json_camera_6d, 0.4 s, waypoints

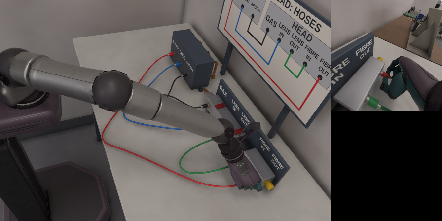R 283 239 943, 25 52 82, 45 68 -57, 3, tips 21 34 106, 18 58 109, 7 45 62, -10 43 56, -22 42 51. Base. Camera 874, 9 -67 -74
{"arm": {"position": [0.283, 0.239, 0.943], "rotation": [0.857, -0.511, 0.065, 0.451, 0.684, -0.573], "gripper": 0.003, "thumb": [0.021, 0.034, 0.106], "index": [0.018, 0.058, 0.109], "middle": [0.007, 0.045, 0.062], "ring": [-0.010, 0.043, 0.056], "little": [-0.022, 0.042, 0.051]}, "base": [0.000, 0.000, 0.000]}

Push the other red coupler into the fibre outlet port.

{"arm": {"position": [0.283, 0.240, 0.943], "rotation": [0.858, -0.509, 0.064, 0.449, 0.685, -0.573], "gripper": 0.011, "thumb": [0.020, 0.026, 0.107], "index": [0.018, 0.066, 0.108], "middle": [0.007, 0.044, 0.064], "ring": [-0.010, 0.043, 0.057], "little": [-0.021, 0.042, 0.051]}, "base": [-0.001, 0.000, -0.002]}
